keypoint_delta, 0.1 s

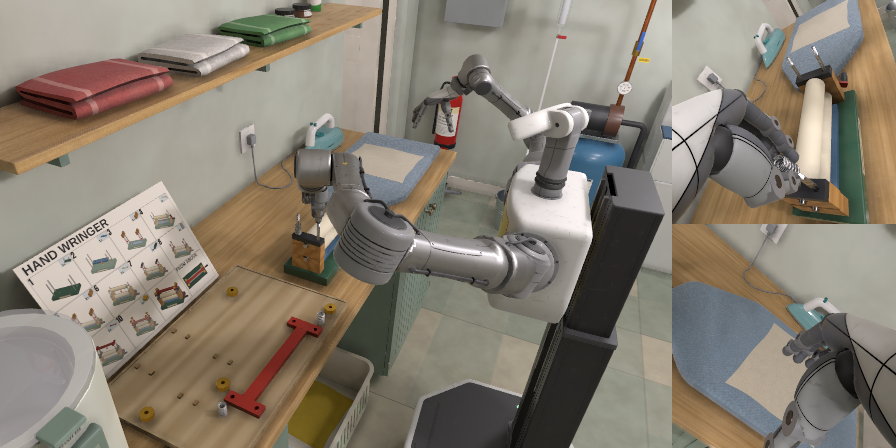R 352 641 1626, 0 100 0, -94 0 35, 104, tips 9 -10 133, 25 112 135, 7 113 135, -11 113 131. L -28 674 1085, 1 100 7, 8 6 -99, 9, tips 16 -38 134, 26 -62 135, 7 -63 135, -11 -46 60. Base. Camera 1747, 1 54 84, 100 -3 0

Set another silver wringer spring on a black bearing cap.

R500500500500500500500500500 L500506500499499509500500492t498487495i498508497m499507497r500501501 B500500500
